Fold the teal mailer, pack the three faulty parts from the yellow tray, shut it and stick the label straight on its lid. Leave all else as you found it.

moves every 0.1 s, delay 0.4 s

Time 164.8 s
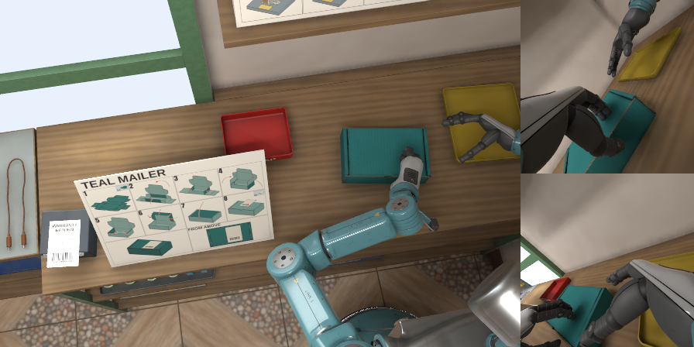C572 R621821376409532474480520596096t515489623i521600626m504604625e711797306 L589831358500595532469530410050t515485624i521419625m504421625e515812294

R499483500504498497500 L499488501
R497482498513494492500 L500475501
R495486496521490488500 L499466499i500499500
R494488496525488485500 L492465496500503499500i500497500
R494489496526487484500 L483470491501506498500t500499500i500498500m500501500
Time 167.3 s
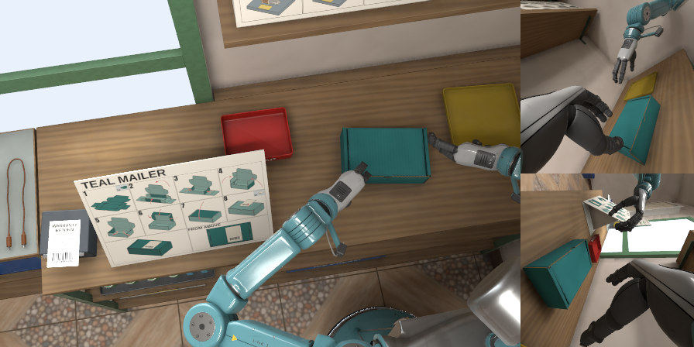C572 R613802368487571569401483500096t515489623i521600626m504604625e710782314 L552800340528591532441542431042t515481624i521425625m504425625e472789262

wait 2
Re496514498
Re493527497
Re490532497
R499500500e488532496
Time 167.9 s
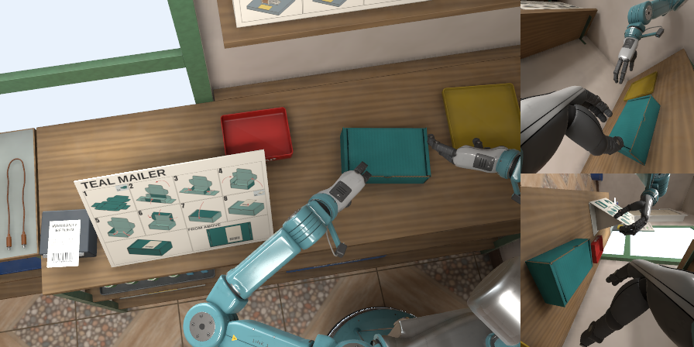C572 R613801367488567573401488495096t515489623i521600626m504604625e710781314 L552800340528591532441542431042t515481624i521425625m504425625e472789262

Re485532495
Re482533495
Re479535494
Re475535493
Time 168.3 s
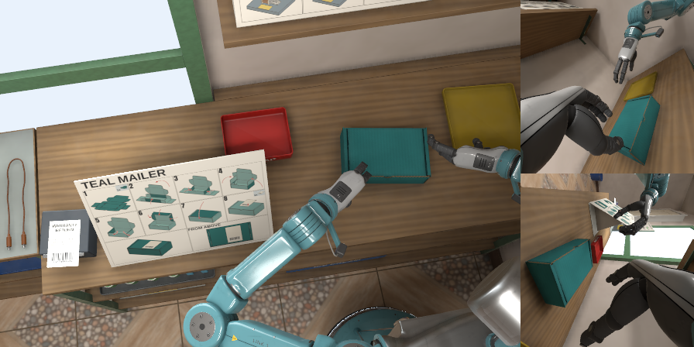C572 R613801367488567573401487495096t515489623i521600626m504604625e708790313 L552800340528591532441542431042t515481624i521425625m504425625e472789262

Re471534493
R500500500e468532492
Re475523494
hold
